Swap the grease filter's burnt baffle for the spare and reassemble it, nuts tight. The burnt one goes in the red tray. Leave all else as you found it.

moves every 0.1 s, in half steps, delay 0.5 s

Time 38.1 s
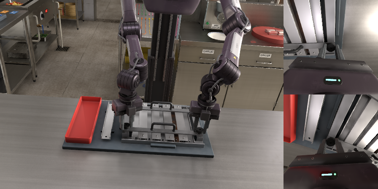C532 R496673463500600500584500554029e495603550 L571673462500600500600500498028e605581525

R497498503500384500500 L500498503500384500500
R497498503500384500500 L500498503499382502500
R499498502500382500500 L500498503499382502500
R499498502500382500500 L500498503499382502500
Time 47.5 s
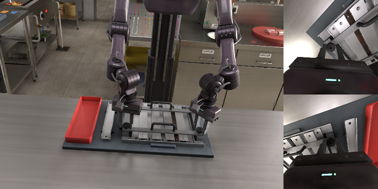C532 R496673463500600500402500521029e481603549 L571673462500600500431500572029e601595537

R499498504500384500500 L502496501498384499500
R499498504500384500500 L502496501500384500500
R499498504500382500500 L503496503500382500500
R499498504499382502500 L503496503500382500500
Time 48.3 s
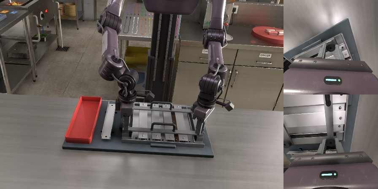C532 R496673463501600500501500400029e472592537 L571673462500600500445500417029e592605549

R499498504500384500500 L503496503500384500500
R499498504500382500500 L502496504500382500500
R499498504498382499500 L502496504500382500500
R499498504498392499500 L502496504500392500500
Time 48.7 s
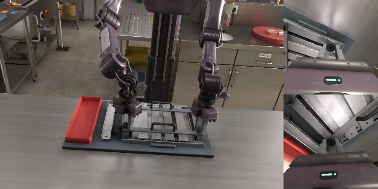C532 R496673463500600500579500439029e470586533 L571673462500600500531500405029e588606551

R499498504498434499500 L502496504500434500500
R499498504500478500500 L502496504500478500500
hold
hold
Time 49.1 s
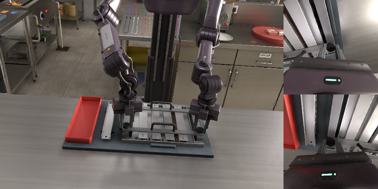C532 R496673463500600501594500535029e469582530 L571673462500600500597500476029e584604550

R499498504500508500510 L502496504500508500510
R500498503500522500500 L502496504500522500500
R500498503500560500500 L502496504500560500500
R500498503500596500500 L502496504500598500500
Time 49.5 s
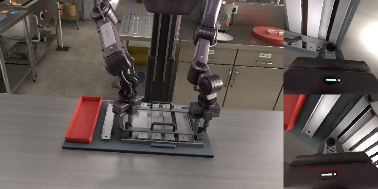C532 R496673463500600500572500569029e468580529 L571673462500600500599500517029e580602548

R500498503500612500500 L502498504500614500500
R503498503500616500500 L500500503500616500500
R502498504500616500500e514520511 L500498503500614500500
R502498504500616500500 L502500504500614500500
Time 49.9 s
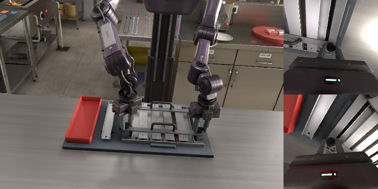C532 R496673463500600500580500559029e468580529 L571673462500600500600500504031e580602548

R502498504500614500500 L500498503499614502500
R503496503499614502500 L502498501500614500500
R502498504500616500500 L502498501500614500500
R500498503500616500500 L500498503502616501500e519490480
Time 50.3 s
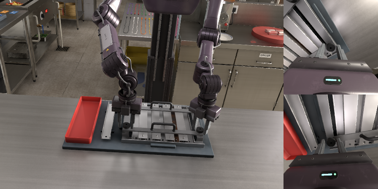C532 R496673463500600500598500479039e469583531 L571673462500600500568500427039e585605550

R500498503500614500500 L500498503502616501500
R502498504500614500500 L500498503500614500500
R500498503500616500500 L500498503500614500500
R500496503500616500500 L500498503500614500500
